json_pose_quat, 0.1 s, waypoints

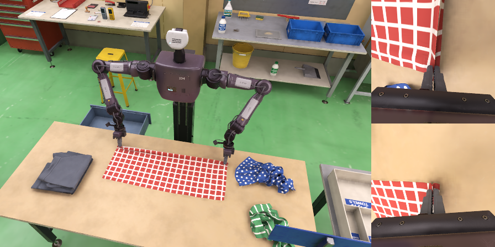R 344 -375 821, 36 0 -93, -93 0 -36, 2. L 342 375 821, 36 -1 -93, -93 -4 -36, 3. Base. Camera 1369 291 2217, -68 -13 -72, -20 98 1
{"right": {"position": [0.344, -0.375, 0.821], "rotation": [0.130, -0.696, 0.695, -0.127], "gripper": 0.002}, "left": {"position": [0.342, 0.375, 0.821], "rotation": [0.123, -0.707, 0.683, -0.132], "gripper": 0.003}, "base": [0.000, 0.000, 0.000]}

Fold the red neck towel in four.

{"right": {"position": [0.342, -0.376, 0.820], "rotation": [0.131, -0.696, 0.694, -0.130], "gripper": 0.000}, "left": {"position": [0.340, 0.376, 0.820], "rotation": [0.124, -0.708, 0.684, -0.125], "gripper": 0.000}}
